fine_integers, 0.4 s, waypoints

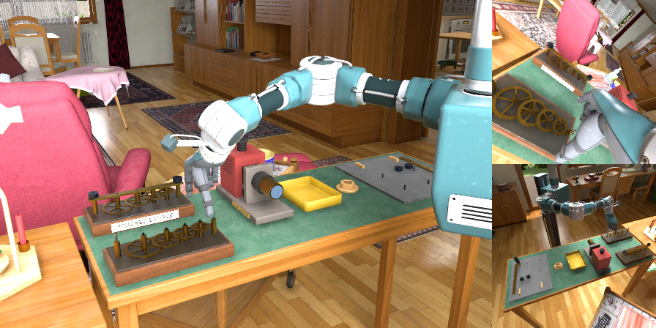R 582 53 119, 0 1 -100, 80 -60 0, 72, tips 15 -12 123, 15 106 124, 6 43 76, -10 41 66, -21 39 60. Base. Camera 62 881 553, 41 -85 -34, -90 -44 -1
58208,5272,11924,-28108,-13946,-71,7201,1482,-1238,12291,1511,10594,12357,648,4332,7569,-1014,4052,6614,-2147,3873,5989,0,0,0

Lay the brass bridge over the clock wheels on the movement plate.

58238,5244,13370,-28106,-13946,-73,5522,1485,-47,12490,1502,9331,12572,621,4401,7427,-1020,4051,6561,-2120,3877,5996,-4,-2,0
